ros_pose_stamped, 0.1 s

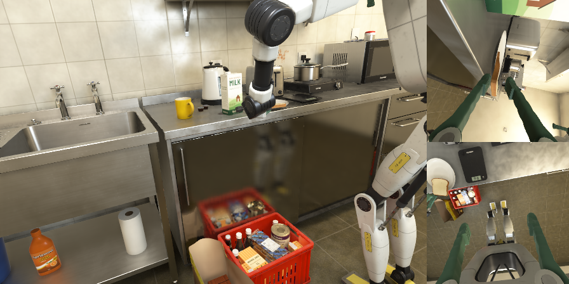R 356 -43 1355, -1 0 -100, 0 -100 0, 124. L 430 407 942, 67 -72 -19, 12 -14 98, 33. Camera -542 1084 1207, 87 -35 -35, -39 -92 -7
right_pose: {position: {x: 0.3558, y: -0.0427, z: 1.3550}, orientation: {x: -1.000, y: 0.000, z: 0.006, w: 0.000}}
right_gripper: {position: 0.1240}
left_pose: {position: {x: 0.4298, y: 0.4068, z: 0.9418}, orientation: {x: 0.719, y: 0.278, z: 0.234, w: 0.593}}
left_gripper: {position: 0.0325}

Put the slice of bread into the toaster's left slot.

right_pose: {position: {x: 0.3559, y: -0.0436, z: 1.3547}, orientation: {x: -1.000, y: 0.000, z: 0.006, w: 0.000}}
left_pose: {position: {x: 0.4458, y: 0.3922, z: 0.9401}, orientation: {x: 0.718, y: 0.281, z: 0.237, w: 0.592}}
